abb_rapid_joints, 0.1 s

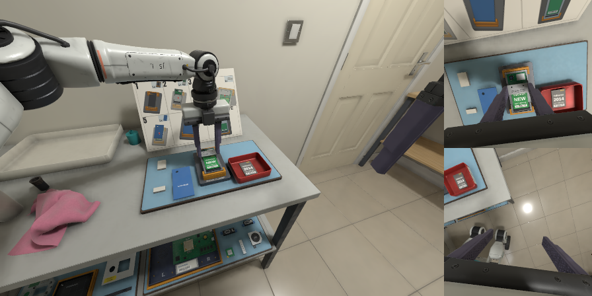R joints -20 136 41 101 -46 92 -143, 391 -281 217, 0 0 -100, 0 -100 0, 128. L joints 115 21 -115 73 -63 83 -108, 545 140 72, 0 0 -100, 46 -89 0, 51. Torso joints 213. Base. Head 11 37. Camera 155 17 396, 78 15 -61, 19 -98 0
T_ROB_R: MoveAbsJ [-20.0,135.6,41.3,101.3,-46.1,92.4,-143.0], vmax, fine, tool0;
T_ROB_R: g_MoveTo 128.0;
T_ROB_L: MoveAbsJ [115.3,21.4,-115.2,72.8,-62.8,83.4,-108.1], vmax, fine, tool0;
T_ROB_L: g_MoveTo 51.4;
Set_torso [213.4];
Set_base [0.0,0.0,0.0];
Set_head [11.1,37.4];

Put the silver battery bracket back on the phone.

T_ROB_L: MoveAbsJ [114.7,21.4,-115.5,73.2,-63.2,82.7,-107.4], vmax, fine, tool0;
T_ROB_L: g_MoveTo 41.2;
Set_base [-0.2,0.0,0.0];
